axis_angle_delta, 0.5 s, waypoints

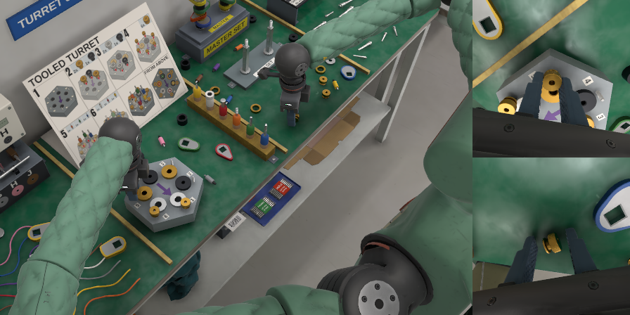R 588 -148 18, -10 -6 -99, 55 -83 -1, 38. L 642 348 84, 0 0 -100, 74 -67 0, 22. Base. Camera -23 643 1198, 42 -40 -82, -67 -74 2

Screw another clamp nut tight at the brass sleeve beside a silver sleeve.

right position: 0.0 -0.3 0.4; rotation: -0.21 0.46 -0.86 21.2
left position: 0.0 0.6 -0.2; rotation: 0.00 0.00 -1.00 63.8; gripper: 0.0
base: 0.0 0.0 0.0
